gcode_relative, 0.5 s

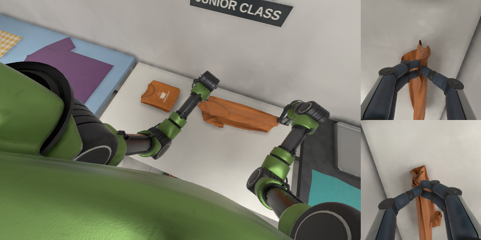R 615 -360 177, 4 0 -100, -100 -1 -4, 0, tips 0 -6 141, 12 7 144, -12 6 144. L 604 67 177, 4 0 -100, 100 1 4, 0, tips 0 7 141, 12 -10 145, -12 -9 144. Base. Camera 90 21 930, 38 16 -91, 38 -93 0

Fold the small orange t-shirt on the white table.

T1 G91 G1 X1.1 Y0.2 Z1.5 A0.2 B-0.4 C0.0 S0.0
T2 G91 G1 X1.7 Y0.4 Z1.9 A0.0 B-0.2 C0.0 S0.0
